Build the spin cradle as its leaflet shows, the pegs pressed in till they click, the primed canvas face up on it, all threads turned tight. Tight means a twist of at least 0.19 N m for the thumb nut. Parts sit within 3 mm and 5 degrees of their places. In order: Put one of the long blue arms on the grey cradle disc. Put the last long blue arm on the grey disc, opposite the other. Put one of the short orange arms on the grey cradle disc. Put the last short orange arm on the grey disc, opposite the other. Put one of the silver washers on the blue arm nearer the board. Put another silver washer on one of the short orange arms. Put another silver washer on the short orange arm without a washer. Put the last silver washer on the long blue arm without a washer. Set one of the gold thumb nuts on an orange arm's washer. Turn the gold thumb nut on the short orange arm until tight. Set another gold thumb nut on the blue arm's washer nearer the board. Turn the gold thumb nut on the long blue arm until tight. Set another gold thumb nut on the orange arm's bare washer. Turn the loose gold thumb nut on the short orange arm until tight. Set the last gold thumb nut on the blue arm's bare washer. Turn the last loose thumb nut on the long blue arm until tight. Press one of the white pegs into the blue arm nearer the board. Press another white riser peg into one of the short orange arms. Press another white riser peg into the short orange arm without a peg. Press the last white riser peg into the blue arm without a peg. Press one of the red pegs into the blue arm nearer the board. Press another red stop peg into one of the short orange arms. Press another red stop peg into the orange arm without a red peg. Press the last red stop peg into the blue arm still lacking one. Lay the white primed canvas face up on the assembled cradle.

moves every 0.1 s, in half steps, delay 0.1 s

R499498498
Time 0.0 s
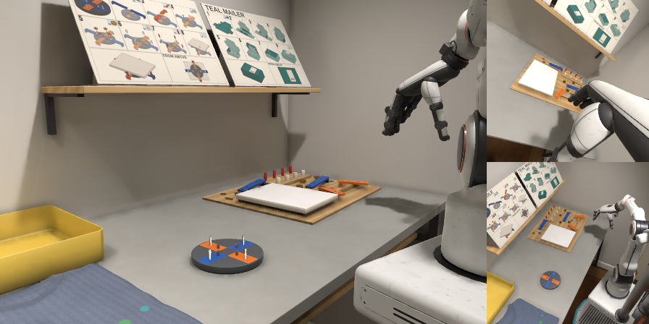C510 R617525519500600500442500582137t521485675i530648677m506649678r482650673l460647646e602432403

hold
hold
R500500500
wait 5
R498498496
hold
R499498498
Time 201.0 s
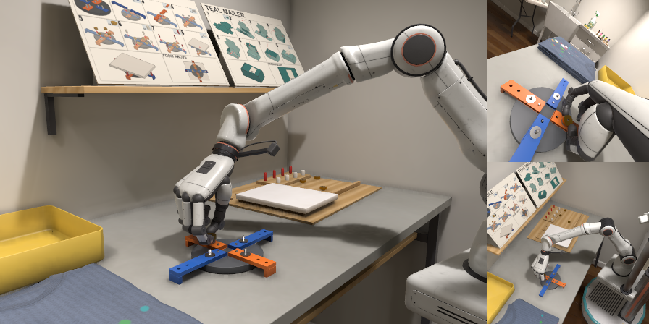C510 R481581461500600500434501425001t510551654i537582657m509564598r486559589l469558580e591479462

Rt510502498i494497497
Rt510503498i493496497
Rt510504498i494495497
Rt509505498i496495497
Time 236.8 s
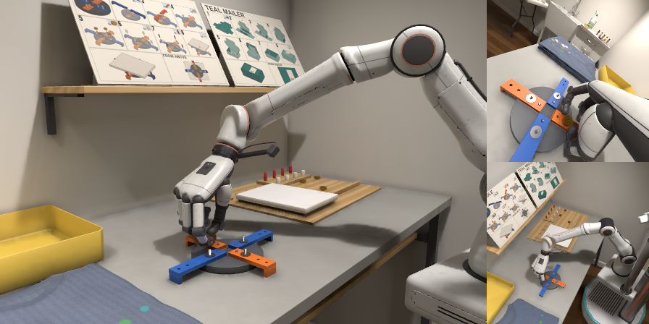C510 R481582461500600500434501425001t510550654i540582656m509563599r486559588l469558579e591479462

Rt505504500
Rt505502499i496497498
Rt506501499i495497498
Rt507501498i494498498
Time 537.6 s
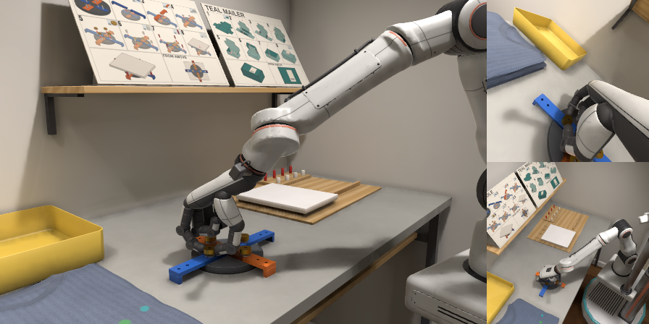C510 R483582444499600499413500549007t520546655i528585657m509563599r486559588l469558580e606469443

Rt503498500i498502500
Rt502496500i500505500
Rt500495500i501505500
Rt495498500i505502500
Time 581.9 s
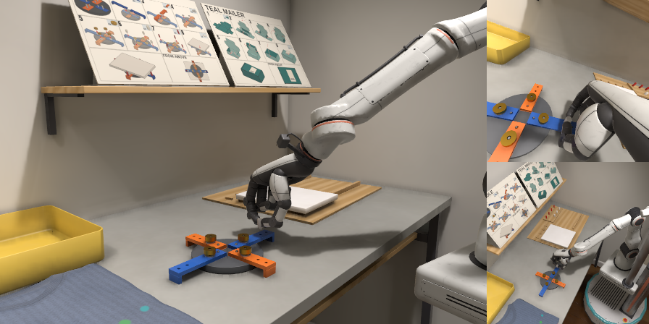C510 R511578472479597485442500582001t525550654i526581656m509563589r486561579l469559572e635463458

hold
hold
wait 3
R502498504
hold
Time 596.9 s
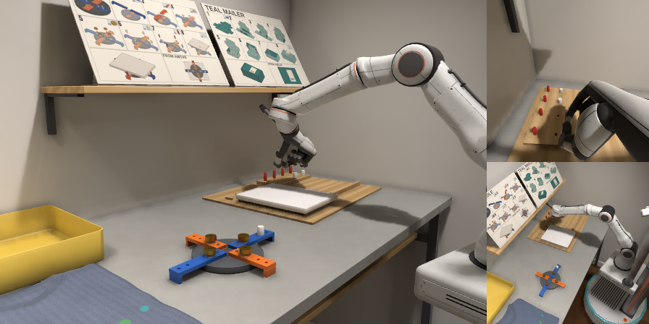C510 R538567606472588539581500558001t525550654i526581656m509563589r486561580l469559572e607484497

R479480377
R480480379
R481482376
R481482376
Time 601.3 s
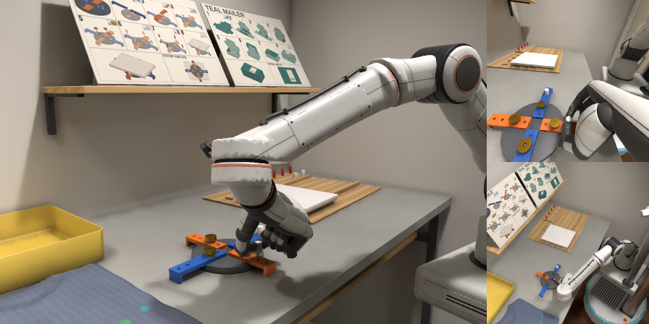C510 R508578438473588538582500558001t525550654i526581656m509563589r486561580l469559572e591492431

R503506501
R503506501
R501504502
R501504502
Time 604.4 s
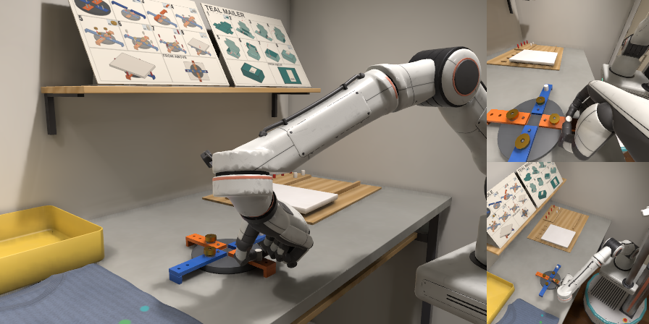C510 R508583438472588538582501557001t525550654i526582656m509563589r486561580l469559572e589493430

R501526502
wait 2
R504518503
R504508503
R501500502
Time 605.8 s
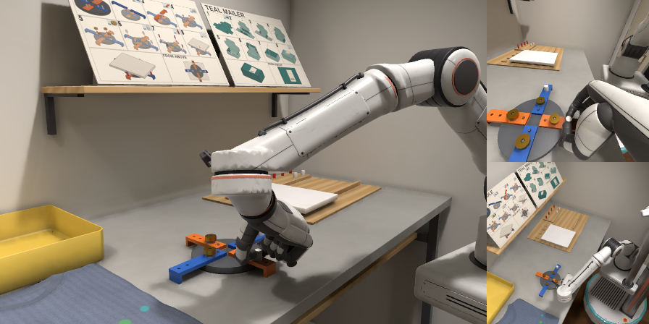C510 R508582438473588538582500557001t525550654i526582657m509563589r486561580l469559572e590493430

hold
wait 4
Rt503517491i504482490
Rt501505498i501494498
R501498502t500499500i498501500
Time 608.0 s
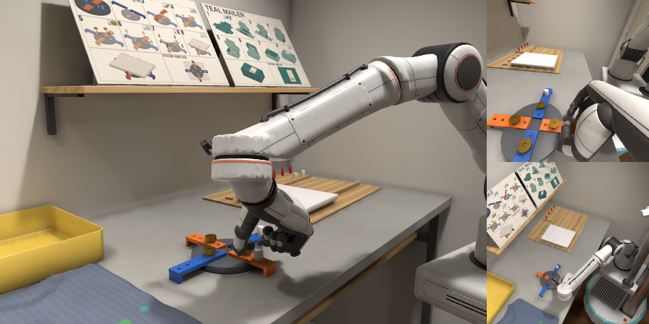C510 R508577438473588538582500558012t525543654i525590656m509561604r486557593l469557581e591491431

Rl501500502
hold
R503496501l500499502
R503484501
R504470509500498500500
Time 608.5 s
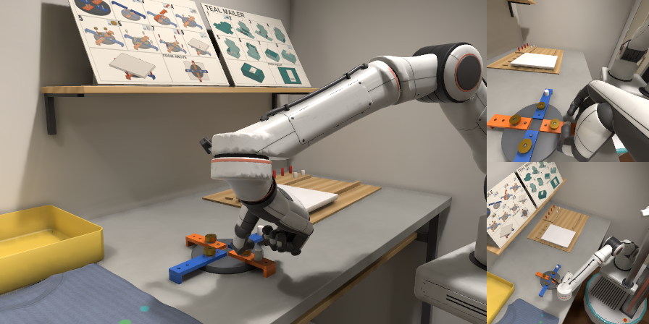C510 R508576438473588538582500558011t525543654i525590656m509561605r486557594l469556584e591491431

R509460533497494499500
R515456564496488497500l501500500
R523464595496482495500
R528474615493478495500
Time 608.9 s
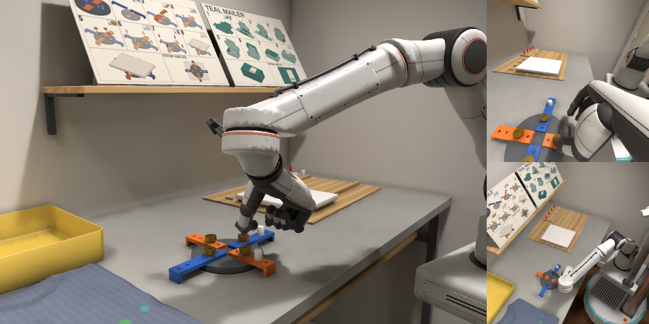C510 R510568448472589535577500563011t525543654i525590656m509561605r486557593l470556584e596484436

R532480622493478495500
R532478622495478494500
R530478623497478493500
R530478623497476493500
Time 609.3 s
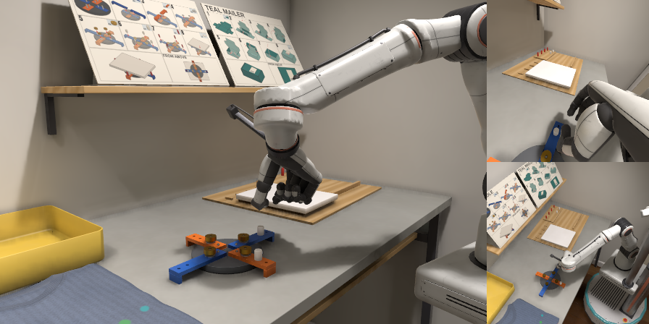C510 R516564474470592524565501576011t525543654i525590656m509561605r486557594l470556584e611472449

R530480623497476493500
R531480625498478492500
R530482623498478492500
R529486621498478492500
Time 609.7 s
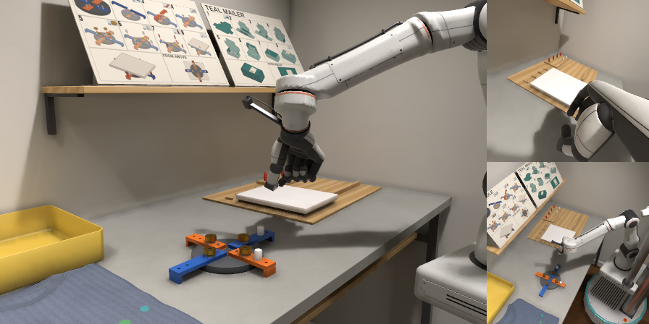C510 R524559504472595514547501588011t525543654i525590656m509561605r486557594l470556584e628465459

R528488624498478492500
R528490624499476494500
R529490626501476493500
R530492623501478493500
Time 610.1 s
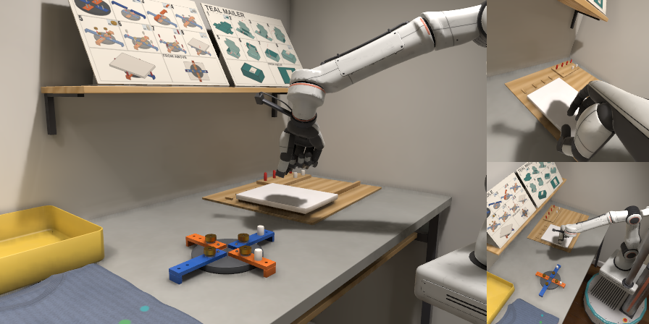C510 R530558531476597506530501595011t525543654i525590656m509561605r486557594l470556584e634463464

R528496624501478493500
R529500626501476493500
R529502626501476493500
R528504624501478493500
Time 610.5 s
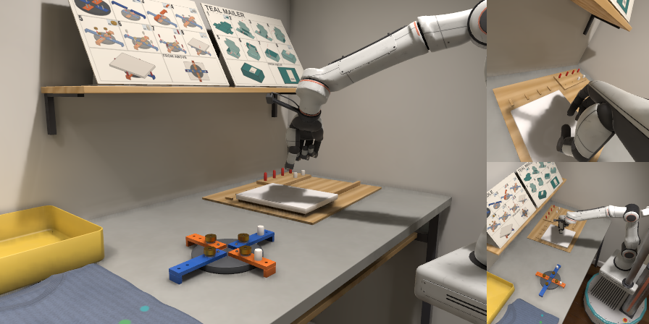C510 R537558557481598500512502599011t525543654i525590656m509561605r486557594l470556584e633464470

R528506624504478494500
R527508622504476494500
R527510622504476494500
R528514624504478494500
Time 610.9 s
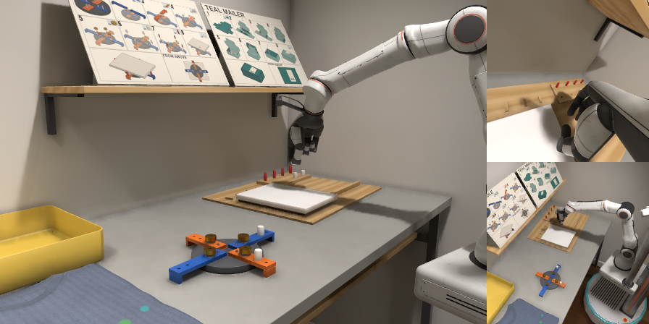C510 R543560584487599497493502600011t525543654i525590656m509561605r486557594l470556584e628468482

R530516623504478494500
R529516621505478493500
R527514622506478495500
R527516622505476496500
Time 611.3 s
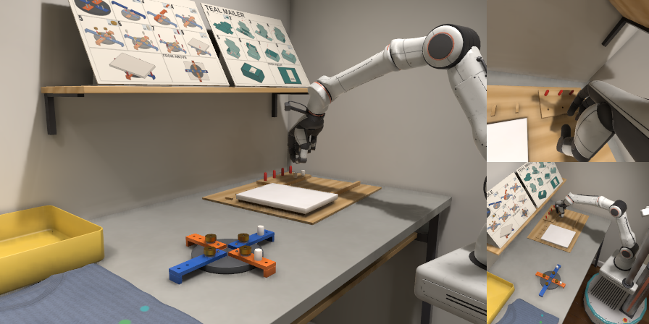C510 R550564611494600497476501597011t525543654i525590656m509561605r486557594l470556584e624476499

R529516621505476493500
R526520614506478495500
R520534592505484497500
R515548564504488498500
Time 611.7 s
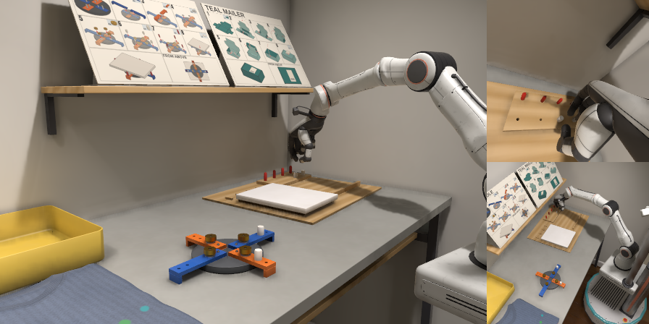C510 R556569634500600498460502592011t525543654i525590656m509561605r486557594l470556584e622490516

R507546534
R503534512504498500500
R500516500
hold
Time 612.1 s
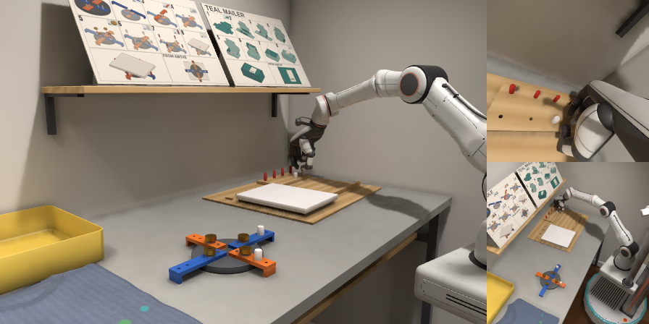C510 R557577639501600499457501590011t525543654i525590656m509561605r486557594l470556584e621494520

R499498498
hold
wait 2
R501498497
R500498496
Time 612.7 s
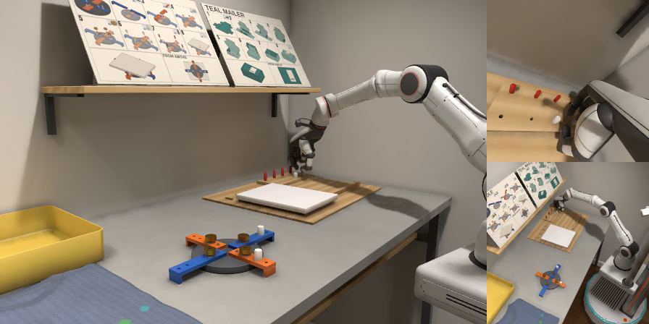C510 R557577639500600500457500590011t525543654i525590656m509561605r486557594l470556584e621494520

hold
hold
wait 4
R493502495
R485508492
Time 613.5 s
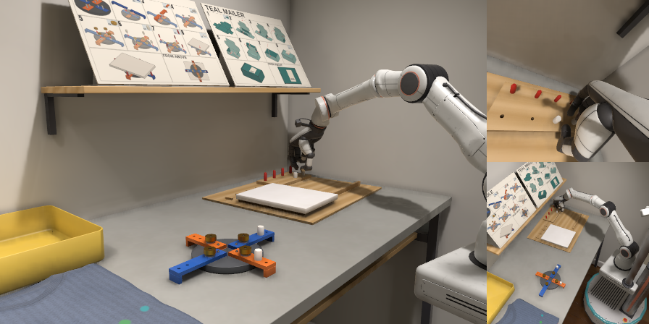C510 R556577638500600500457500590011t525543654i525590656m509561605r486557594l470556584e621494520

R481516489
R484518490
R490518494501500502500
R496516497
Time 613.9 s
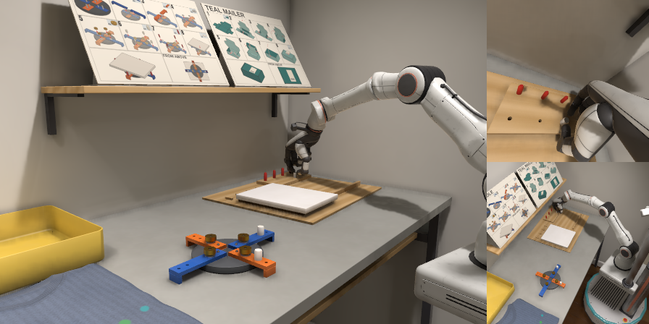C510 R552581637500600500457500590011t525543654i525590656m509561605r486557594l470556584e619495520

hold
hold
R501498497
Rt500505500i501495500
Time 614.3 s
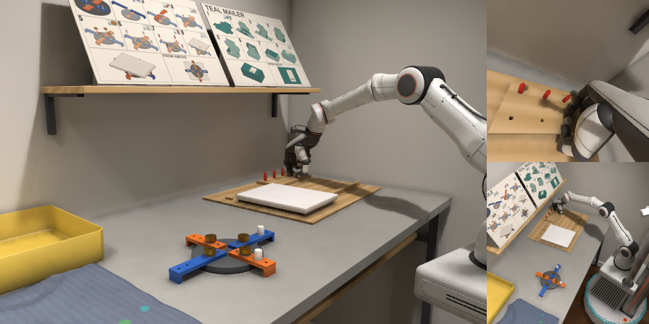C510 R552582637500600500457500590011t525543654i525590656m509561605r486557594l470556584e619495520

hold
Ri500495500
Rt499502500i500495500
Rt499502500i500495500
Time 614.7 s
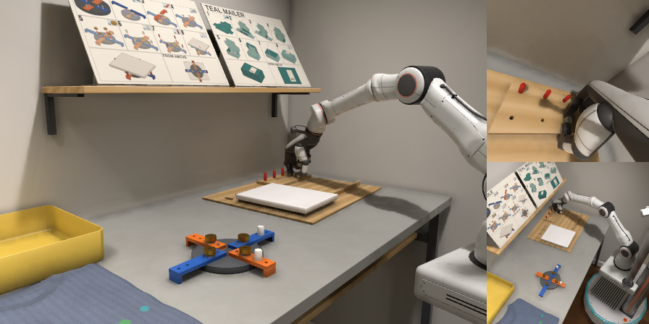C510 R552583637500600500457500590004t525548654i525584657m509561605r486557593l470556584e619495520

Rt500498500i500498500
Rt502507496i502492495m500500498r500500498l500500499
Rt503517491i504483490m500500496r500500496l500500496
Rt503525487i504478486m500500495r500500496l501501496
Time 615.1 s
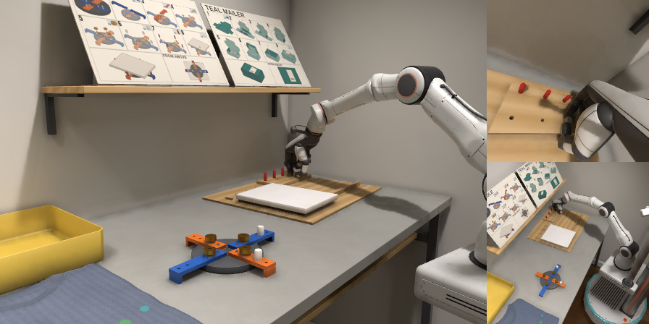C510 R552583637500600500457500590001t525549653i526581656m509561604r486557592l470556584e619495520

Rt503523489i503479487m500500495r500500496l501501496
Rt504524489i502477487m500500495r500500496l501501497
Ri502477486m500500496r500501496l501501497
Rm500500496r500501496l500501497
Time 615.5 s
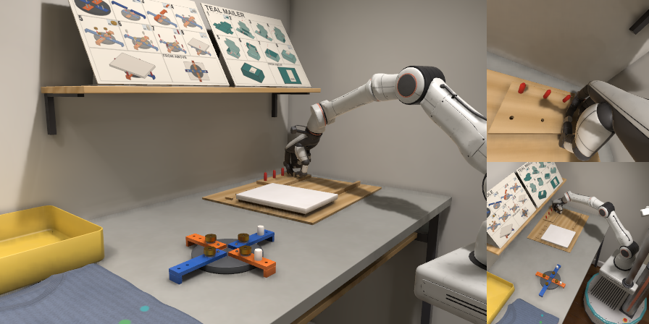C510 R552583637500600500457500590000t523551653i527581656m509562597r486557587l470557578e619495520

Rm500500496r500501496l500501497
Rm500500496r499501496l500501497
R502490499m500501496r499501497l500501497
R501474497
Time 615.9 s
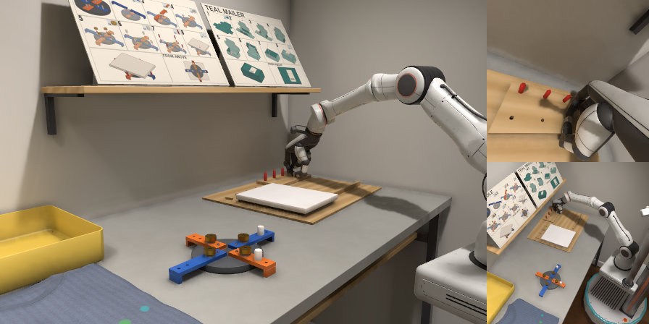C510 R552582637500600500457500590000t523551654i527581656m509562591r486559582l469559574e619495520

R497454488500496500500m500502498r500502498
R491436471500490500500
R480436443500480500500
R468454411498468501500
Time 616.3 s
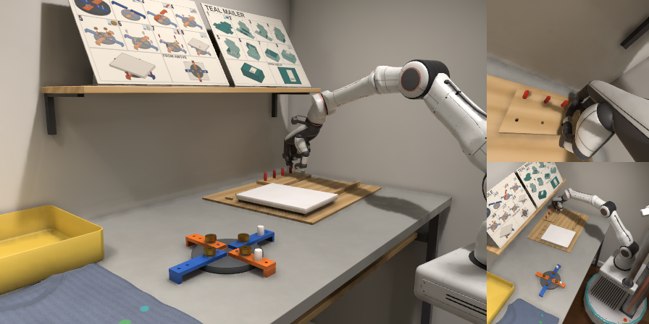C510 R551572632499600501452499588000t523551654i527581656m509564589r486560580l469559573e620491517

R461472390497460499500
R457480383497458499500
R456482381498458501500t506524487r499501499
R456482381498456501500
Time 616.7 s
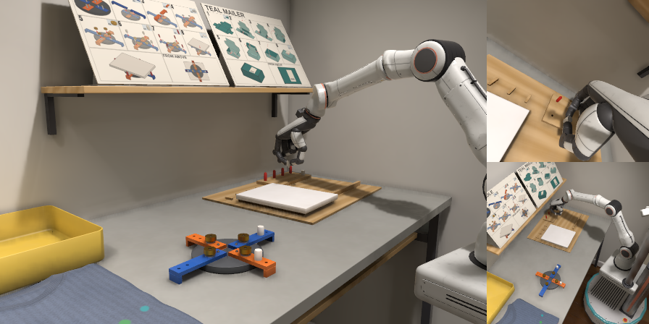C510 R540565605500600501426499567000t524551654i527581656m509564589r486561580l469559573e623478502

R457482383496458502500
R456482381496456500500
R456482379496456500500
R456484381496456502500
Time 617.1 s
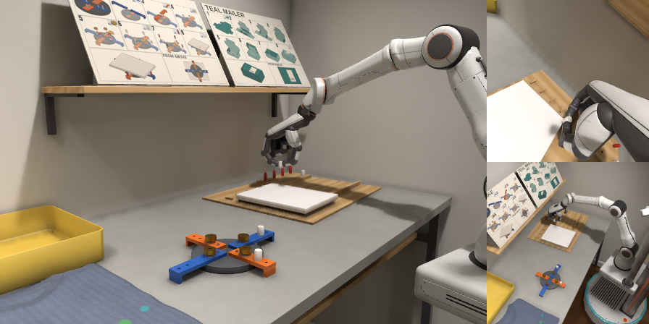C510 R530562580500600501408500540000t525551654i527581656m509564589r485561580l469559573e625472492

R458486380496456502500
R458488380496458500500
R456492381496458500500
R456494381496456500500
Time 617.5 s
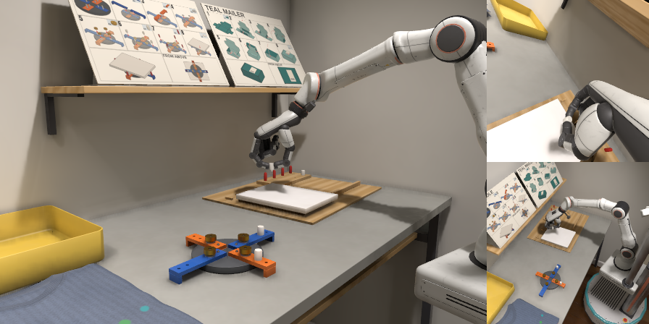C510 R520559554500600501400500508000t525551654i527581656m509564589r485561580l469559573e625470485

R456496381496456500500
R457496383498458501500
R456498379498456501500
R457500378496456500500
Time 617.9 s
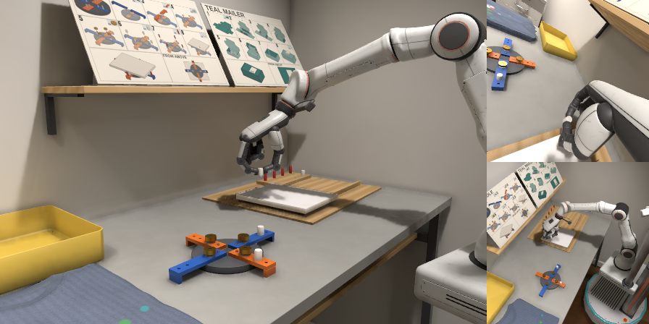C510 R511559531500600501402500479000t525551654i527581656m509564589r485561580l469559573e622470482

R457504383496458500500
R456508381496456502500
R456508381496456502500
R457510383498458501500
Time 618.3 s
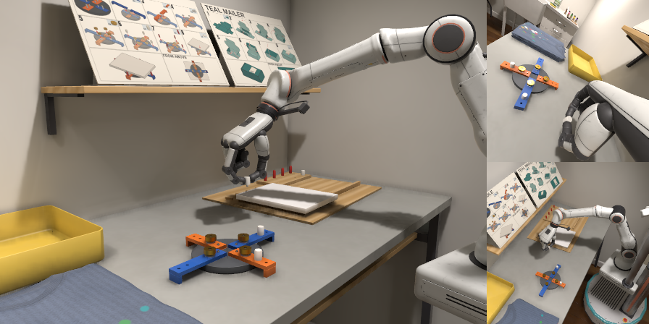C510 R501560505500600501415501448000t525551654i527581656m509564589r485561580l469559573e616471479

R456512381498458501500
R458514380496458500500
R458516385496458500500
R457516383498458501500
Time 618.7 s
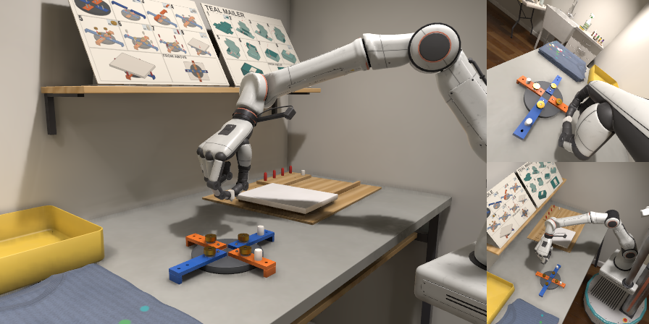C510 R490563476501600500439501421000t525551654i527581656m509564589r485561580l469559573e602478474

R456518381498458501500
R457516383496458502500
R458516385496458502500
R459516387498460501500
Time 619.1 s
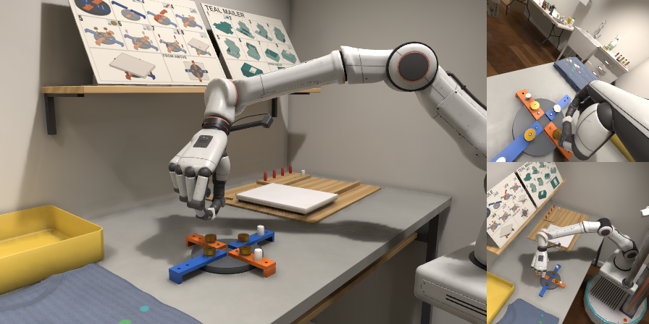C510 R479567450500600500468500405000t526551654i527581656m509564589r485561580l469559573e587490468

R464520397498464501500
R471532416498470501500
R480538443498480501500t505524488
R492538473498490501500
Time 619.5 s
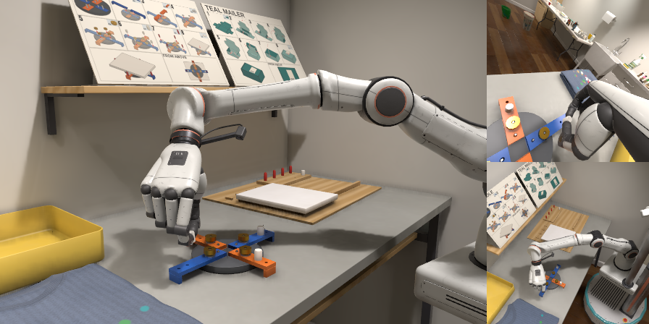C510 R472574431501600501490501400001t526551654i527581656m509564589r485561580l469559573e574508461

R499526494
R501510502
hold
hold
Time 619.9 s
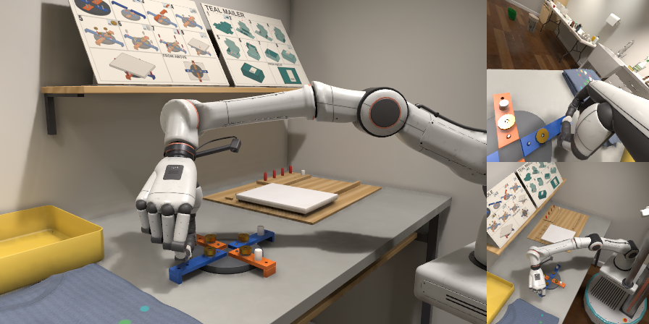C510 R472578431500600500492500400001t527550654i527581656m509564589r485561580l469559573e573509461

hold
hold
hold
R504498500
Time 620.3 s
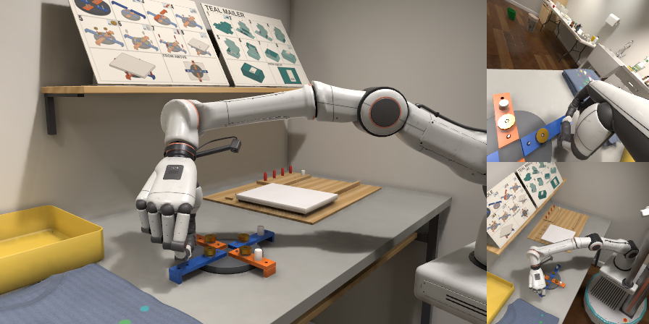C510 R472578431500600500491500400001t527550655i527581656m509564589r485561580l469559573e573509461

hold
R504496500
R503496501t503525486i504478487
hold
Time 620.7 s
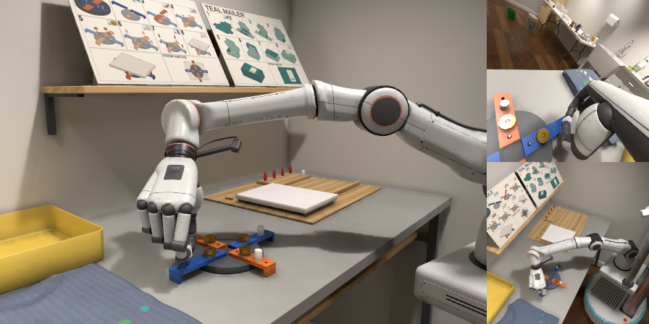C510 R472577431500600500491500400001t528550655i527580656m509564589r485561580l469559573e573509461

hold
hold
hold
hold
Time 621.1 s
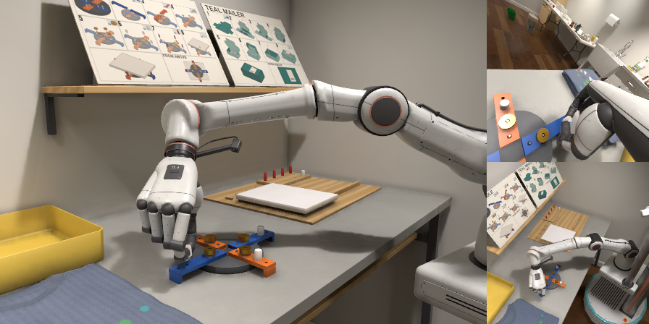C510 R472577431500600500491500400001t528550655i526580655m509564589r485561580l469559573e573509461

R502500499
R502504499
R502506499
R502506499
